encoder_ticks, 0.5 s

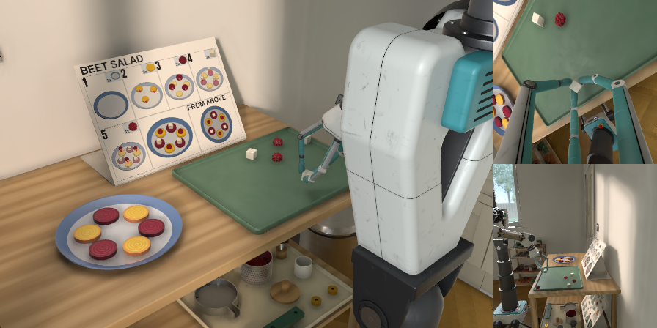R joints 53 82 -76 116 -116 48 24, 461 -321 59, 41 13 -90, -86 -27 -43, 17, tips 0 -13 198, 15 7 198, -14 7 199. Torso joints 473. Base. Camera -251 497 686, 65 -58 -49, -65 -76 2
2648,2976,1182,3371,724,2596,2325,17,0,-13,198,15,7,198,-14,7,199,473,0,0,2048

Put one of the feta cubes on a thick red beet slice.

2701,2875,1202,3421,663,2735,2468,2,0,-8,196,2,2,194,-2,2,194,473,0,0,2048
